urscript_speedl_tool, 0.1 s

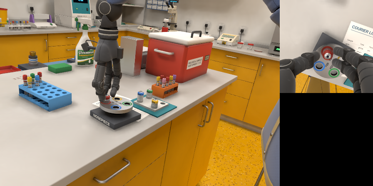R -83 288 723, 1 100 0, 30 -1 95, 28, tips 0 -26 177, 15 24 178, -15 24 178. Base. Camera 380, 4 36 93, 99 -10 0

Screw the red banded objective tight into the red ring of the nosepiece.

speedl(in_tool([-0.010, -0.003, 0.016, -0.02, 0.03, -1.89]), a=5)
rq_move(208)
set_thumb([0.000, 0.000, 0.000])
set_index([0.000, 0.000, 0.000])
set_middle([0.000, 0.000, 0.000])
set_base([0.000, 0.000, 0.00])
